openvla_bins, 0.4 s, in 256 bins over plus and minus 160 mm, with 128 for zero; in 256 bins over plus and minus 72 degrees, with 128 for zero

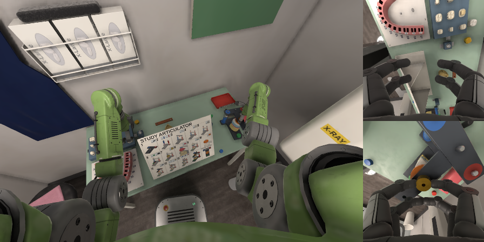R 411 -4 880, 5 59 81, 52 -71 48, 22, tips 19 -18 130, 18 20 130, -18 6 126, -18 -7 126. L -269 67 684, 0 56 83, -16 -82 56, 49, tips 18 32 130, 18 -32 131, -18 -32 130, -18 32 131. Base. Head -7 56. Camera 1669, 0 -56 -83

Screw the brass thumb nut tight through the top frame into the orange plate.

118 133 125 127 175 198 14 128 128 127 129 128 127 128 128 128 128 129 127 128 128 128 128 128 128 98 128 128 128 128 128 128 128 128 128 128 128 128 128 128 128 128 128
